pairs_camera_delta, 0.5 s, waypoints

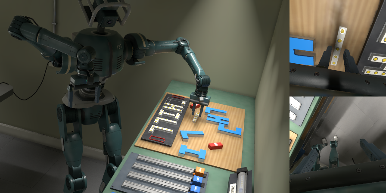R -255 22 1527, -12 90 42, -82 14 -55, 110. L 301 100 2111, -12 89 43, -93 -25 26, 31. Base. Camera 977, 12 -90 -42

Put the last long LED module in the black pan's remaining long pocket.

L: position x=-2 y=+12 z=+6 rotation rx=+0.0 ry=+0.0 rz=-0.1 grip=-19 | base forward=+0 left=+0 turn_left=+0.0
